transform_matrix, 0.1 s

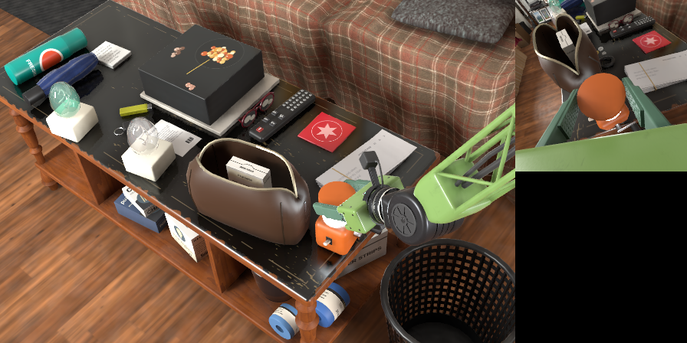R 1123 6 126, 81 -22 -54, -27 -96 0, 70. Camera 717 704 1074, 44 -53 -73, -83 -56 -9
matrix: 0.524 -0.269 0.808 1.123 -0.147 -0.963 -0.225 0.006 0.839 -0.001 -0.544 0.126; gripper: 0.070

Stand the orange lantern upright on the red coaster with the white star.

matrix: 0.523 -0.268 0.809 1.123 -0.147 -0.963 -0.225 0.006 0.840 -0.001 -0.543 0.126; gripper: 0.060
